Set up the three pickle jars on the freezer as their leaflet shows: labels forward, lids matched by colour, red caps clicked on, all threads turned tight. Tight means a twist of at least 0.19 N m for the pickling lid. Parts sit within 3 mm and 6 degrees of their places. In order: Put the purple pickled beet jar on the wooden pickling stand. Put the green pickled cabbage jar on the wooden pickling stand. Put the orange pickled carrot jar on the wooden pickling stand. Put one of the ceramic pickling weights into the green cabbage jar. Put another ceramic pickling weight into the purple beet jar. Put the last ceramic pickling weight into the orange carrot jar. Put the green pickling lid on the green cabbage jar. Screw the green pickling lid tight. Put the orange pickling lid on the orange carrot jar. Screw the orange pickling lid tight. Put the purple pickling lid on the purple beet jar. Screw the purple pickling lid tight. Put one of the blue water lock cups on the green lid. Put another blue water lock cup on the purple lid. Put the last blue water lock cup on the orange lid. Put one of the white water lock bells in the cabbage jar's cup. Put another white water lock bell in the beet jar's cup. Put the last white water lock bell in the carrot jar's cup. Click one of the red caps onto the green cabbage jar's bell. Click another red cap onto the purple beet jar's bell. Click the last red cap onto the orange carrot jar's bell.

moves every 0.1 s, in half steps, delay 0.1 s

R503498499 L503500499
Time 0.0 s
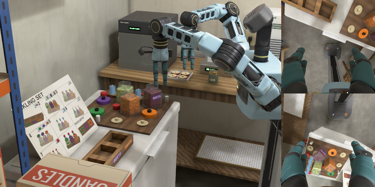C523 R558654705500600500500500400112t519434631i519566631m481566631r481434631e615601756 L520642623500600500500500600112t519566631i519434631m481434631r481566631e579603576

B501500497
B505499488
B511497476
B516495465
B520493454
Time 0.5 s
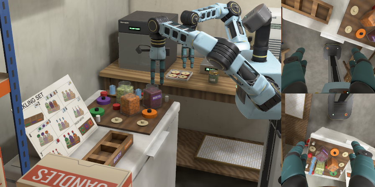C523 R557653713500600500491500400112t519434631i519566631m481566631r481434631e618601758 L513643635500600500509500600112t519566631i519434631m481434631r481566631e570603582

B524492445
R504500502 B528491437
B530490431
L503498499 B532489427
B533488424
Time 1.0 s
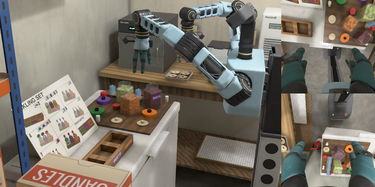C523 R560654737500600500469500405112t519434631i519566631m481566631r481434631e630601768 L499643671500600500531500595112t519566631i519434631m481434631r481566631e540603608

B533488423
B532489425
B531490428
B529490433
B526491440
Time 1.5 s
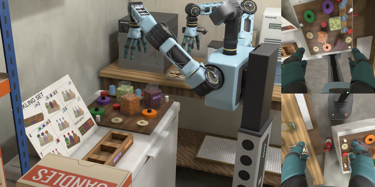C523 R572654767500600500442500419112t519434631i519566631m481566631r481434631e647601774 L494643722500600500558500581112t519566631i519434631m481434631r481566631e516603646

B522493449
B518494458
B514496469
B509498481
B503499492
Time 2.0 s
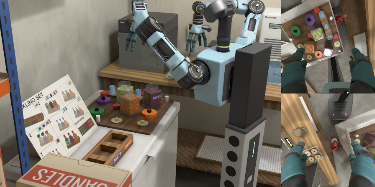C523 R579654777500600499432499426112t519434631i519566631m481566631r481434631e656601776 L496643742500600500567500574112t519566631i519434631m481434631r481566631e508603667

hold
hold
hold
hold
hold
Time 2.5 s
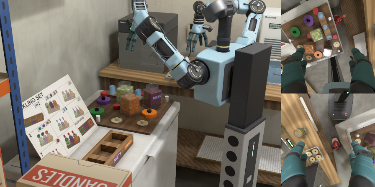C523 R580654777500600500432500426112t519434631i519566631m481566631r481434631e656601776 L496642742500600500568500574112t519566631i519434631m481434631r481566631e508603668

hold
hold
hold
L510520487499480497500
L520544476496456494500
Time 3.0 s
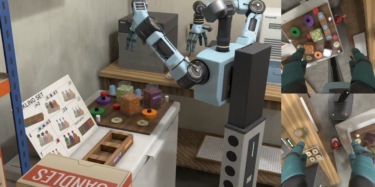C523 R580654777500600500432500426112t519434631i519566631m481566631r481434631e656601776 L497643742500600500566500575112t519566631i519434631m481434631r481566631e508603667

L535576459494424489500
L547600447494398484500e482498443
L554618437496380480500e471510429
L558628432497370477500e458528419
L558628432502370477500e448548412
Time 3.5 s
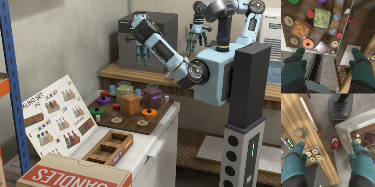C523 R580654777500600500432499426112t519434631i519566631m481566631r481434631e656601776 L507668730513599502488499599112t519566631i519434631m481434631r481566631e503604654

L555622437504380478500t500495500i500505500m500505500r500495500e449560415
L544600452505412485500e458560434
L531576466504446491500t500495500i500505500m500505500r500495500e468552459
L519544482503474495500t500495500i500505500m500505500r500495500
Lt500495500i500505500m500505500r500495500
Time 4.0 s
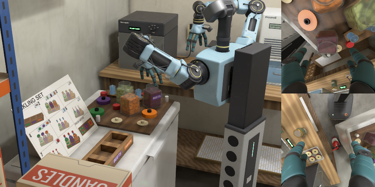C523 R579654777500600500432500426112t519434631i519566631m481566631r481434631e656601776 L515685722518598514441499581101t519558631i519441631m481441631r481559631e494615641

Lt500497501i500504501m500504501r500496501
Lt500489501i500517502m500517502r500483502
Lt500496500i500506501m500506501r500494501
Lt500491500i500514501m500514501r500486501
Lt500506499i500492498m500492498r500508498
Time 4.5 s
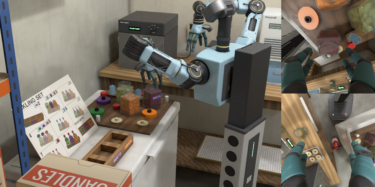C523 R579654777500600500432500426112t519434631i519566631m481566631r481434631e656601776 L515686722518597514440500580078t519549632i519454633m481454633r481546633e494616641

L501500498
Li500490498m500490498r500510498
hold
hold
L501520498
L502540501
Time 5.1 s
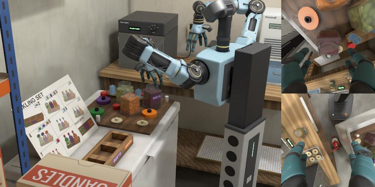C523 R579654777500600500432500426112t519434631i519566631m481566631r481434631e656601776 L515686722518597514440500580096t519556631i519444631m481444631r481556631e494616641

L502556501e486524516
L502558501e483534514
L501556498e483532512
L501548498e488524512
L502532496e493516510
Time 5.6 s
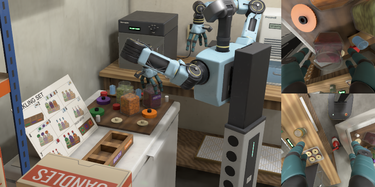C523 R579654777500600500432500426112t519434631i519566631m481566631r481434631e656601776 L515699723518597513440500580096t519556631i519444631m481444631r481556631e491621644

hold
hold
L501500498t500494500i500506500m500506500r500494500
Lt500488500i500512500m500512500r500488500
Lt500488500i500512500m500512500r500488500
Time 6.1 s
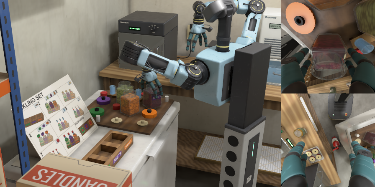C523 R579654777500600500432500426112t519434631i519566631m481566631r481434631e656601776 L515701723518597513440500580085t519550631i519449631m481449631r481551631e490622644

Lt500489500i500512500m500512500r500488500
Lt500500499i500506500m500506500r500499500
Lt500490500i500516500m500516500r500484500
Lt500478498i500532496m500532496r500467496
Lt500469496i500543490m500543490r500454490
hold
Li500543490
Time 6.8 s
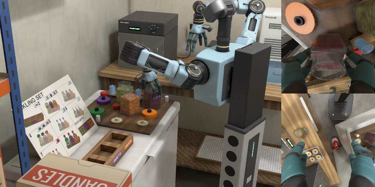C523 R579654777500600500432500426112t519434631i519566631m481566631r481434631e656601776 L515701723518597514440500580072t519544631i519456631m481456631r481545631e490622644

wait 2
L502476496500498500500
L501450494500496500500
L498412490500492500500
L495382482500490500500
L490370469500488500500
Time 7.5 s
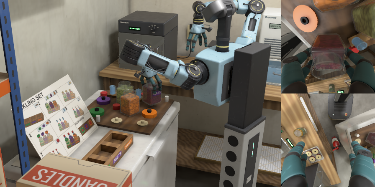C523 R579654777500600500432500426112t519434631i519566631m481566631r481434631e656601776 L514687721517597514437500577072t519544631i519456631m481456631r481544631e492620640

L485370456500488500500e521478439
L478382437500486500500e522490429
L471394420500486500500e522506418
L465412404500486500500
L460430391498488499500e511556408
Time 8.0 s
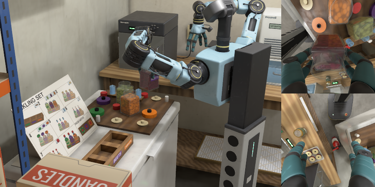C523 R579654777500600500432500426112t519434631i519566631m481566631r481434631e656601776 L509666708516597516430500571072t519544631i519456631m481456631r481544631e497620623

L455448382498488499500
L452462379497486501500
L451476376497486501500
L454486375497486501500
L454494375498488499500
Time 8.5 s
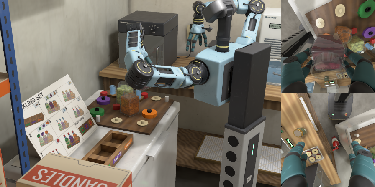C523 R579654777500600500432500426112t519434631i519566631m481566631r481434631e656601776 L497659680514597518422500563072t519544631i519456631m481456631r481544631e500638604

L454500380498488499500
Re496498498 L465504404498490499500e534562460
Re496498498 L476502432497492501500e532528469
Re496498498 L485500451e530504472
L489500462497496501500e525498474
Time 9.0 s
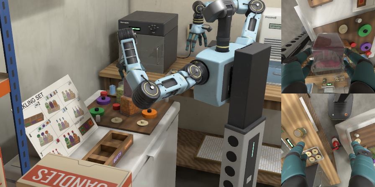C523 R579654777500600500432500426112t519434631i519566631m481566631r481434631e656601776 L490660662514597519419500558072t519544631i519456631m481456631r481544631e507650595

Re500498500 L488502464497496501500e526496477
L488500464499496502500e523500478
Re496500498 L484500453499494502500e531498475
Re496500498 L474504428499492502500e549498465
L464512402498488499500e563500459
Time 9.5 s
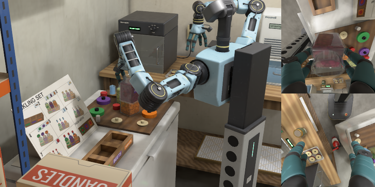C523 R579654777500600500432500426112t519434631i519566631m481566631r481434631e656601775 L487662654512597519417500555072t519544631i519456631m481456631r481544631e515650589

Re500500500 L459518384498488499500e575492457
L457522379500486500500e580480460
L457526379499486502500e577466467
L457528379499486502500e571454475
L457530379497486503500e562442485
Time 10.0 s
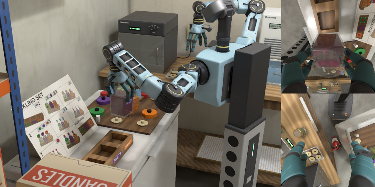C523 R579653777500600500432500426112t519434631i519566631m481566631r481434631e656601775 L476669626511597521411500546072t519544631i519456631m481456631r481544631e531645582

L456532381497486503500e549434494
L456536381497486503500e530442501
L458538381499488502500e512464503
L459544384499488502500
L463546395
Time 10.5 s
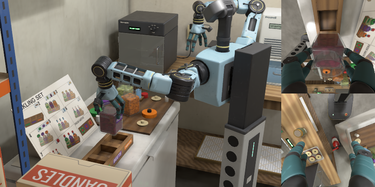C523 R579653777500600500432500426112t519434631i519566631m481566631r481434631e656601776 L467677603509597522408500539072t519544631i519456631m481456631r481544631e536636581

L472546419
L482538443
L494522471
L499508488
hold
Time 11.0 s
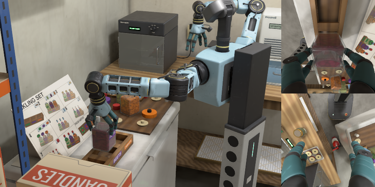C523 R579654777500600500432500426112t519434631i519566631m481566631r481434631e656601776 L462685591509597521407500537072t519544631i519456631m481456631r481544631e534637582

hold
hold
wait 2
L505492503
L507490503
hold
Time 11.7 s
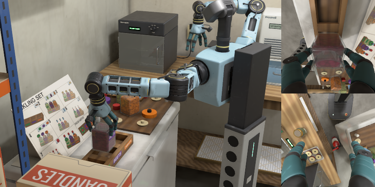C523 R579654777500600500432500426112t519434631i519566631m481566631r481434631e656601776 L462685592509597521407500537072t519544631i519456631m481456631r481544631e534637582

hold
hold
L504496502
L505506504
L507520510
L507528508
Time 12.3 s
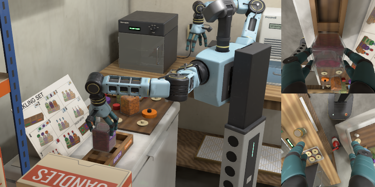C523 R579654777500600500432500426112t519434631i519566631m481566631r481434631e656601776 L462687592509597521407500537072t519544631i519456631m481456631r481544631e534637581

L505532504
L504532502
L504532500
L504532500499498502500
L504528500
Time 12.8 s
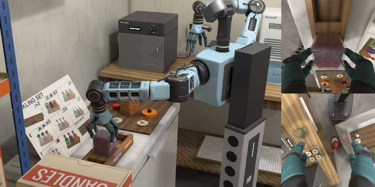C523 R579654777500600500432500426112t519434631i519566631m481566631r481434631e656601776 L463697593508597521407500537072t519544631i519456631m481456631r481544631e535638581

L504516500
hold
hold
L504498502
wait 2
L504502502t500485499i500523498m500523498r500477498
Lt500499500i500499500m500499500r500499500
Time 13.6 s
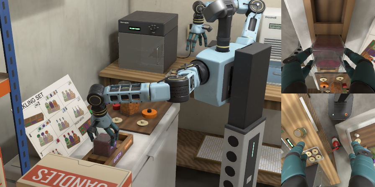C523 R579654777500600500432500426112t519434631i519566631m481566631r481434631e656601776 L463698593508597521407500536073t519545631i519455631m481456631r481545631e535638581

Lt500502500i500498500m500498500r500502500
Lt500504500i500496500m500496500r500504500
Lt500510500i500491500m500491500r500509500
Li500491500m500491500r500510500
Lt500505500i500494500m500494500r500505500
Li500498500m500498500
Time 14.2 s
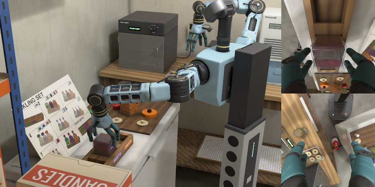C523 R579654777500600500432500426112t519434631i519566631m481566631r481434631e656601775 L463699593508598521407500536093t519555631i519446631m481446631r481555631e535638581

hold
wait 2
L502478501e498506499
L502458501
L504442502
L508438510t500501501i500499500m500499500r500502500
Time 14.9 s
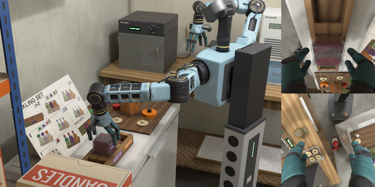C523 R579654777500600500432500426112t519434631i519566631m481566631r481434631e656601775 L463695593508598521407500536094t519555631i519445631m481445631r481554631e535638581

L517440543497500501500
L529446580496500500500t500501500
L539456617495500502500m500499500
L543466641495500502500e504494500
L543474654495500502500e488500503
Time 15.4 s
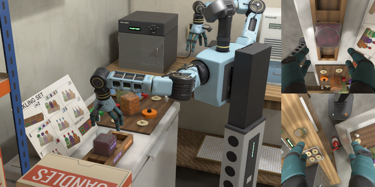C523 R579653777500600500432500426112t519434631i519566631m481566631r481434631e656601775 L467683607506598517407500536096t519556631i519444631m481444631r481556631e538635581

L541480660495500502500
L538486661495500502500
L535490664495500502500
L532494665496500500500
L529496666496500500500
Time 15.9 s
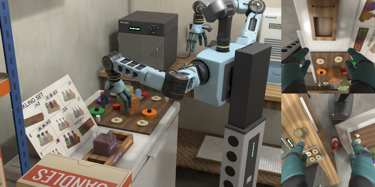C523 R579654777500600500432500426112t519434631i519566631m481566631r481434631e656601775 L475680641504599511407500536096t519556631i519444631m481444631r481556631e526636585

L525498666495502502500
L522498667497500503500
L520500668497500503500
L516500666497500503500e374594658
L513502667497500503500e400568670
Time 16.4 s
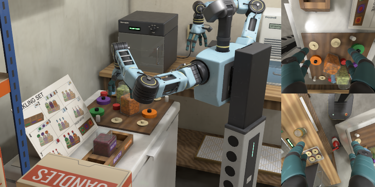C523 R579654777500600500432500426112t519434631i519566631m481566631r481434631e656601775 L479680676503600506407501536096t519556631i519444631m481444631r481556631e497652608

L511502668494500504500e424520670
L508506669494500504500e446488665
L505508665493500506500e465460653
Re500498500 L500512658e483446642
L495516645497500505500e497452631
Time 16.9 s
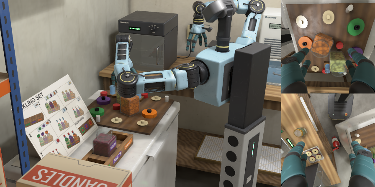C523 R579654777500600500432500426112t519434631i519566631m481566631r481434631e656601775 L480681715502600500407502536096t519556631i519444631m481444631r481556631e485651643

L491522615e505472604
L494526581e508490574
L495520544
hold
hold
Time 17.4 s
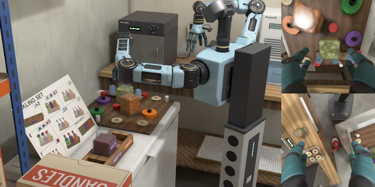C523 R579654777500600500432500426112t519434631i519566631m481566631r481434631e656601775 L478685732501600499407501536096t519556631i519444631m481444631r481556631e486647658

hold
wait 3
L501500498
L499500497
hold
L500500496
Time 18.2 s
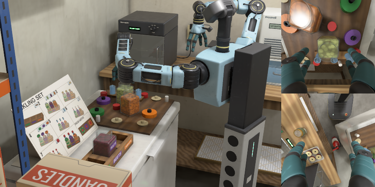C523 R579654777500600500432500426112t519434631i519566631m481566631r481434631e656601775 L478686732500600500407500536096t519556631i519444631m481444631r481556631e486647658

hold
hold
hold
L503520499
L503540499499498502500
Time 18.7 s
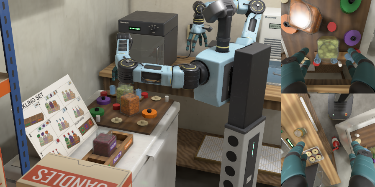C523 R579654777500600500432500426112t519434631i519566631m481566631r481434631e656601775 L478687732500600500407500536096t519556631i519444631m481444631r481556631e486648657

L503556499
L503560499
L501556498
L501548498
L501532498
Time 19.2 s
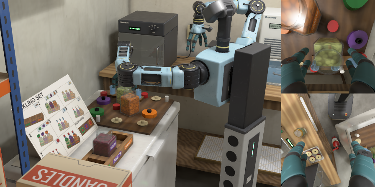C523 R579654777500600500432500426112t519434631i519566631m481566631r481434631e656601775 L478699732500600499406500535096t519556631i519444631m481444631r481556631e485653656

hold
hold
Lt500494500i500505500m500505500r500495500
Lt500488500i500511500m500511500r500489500
Lt500488500i500511500m500511500r500489500
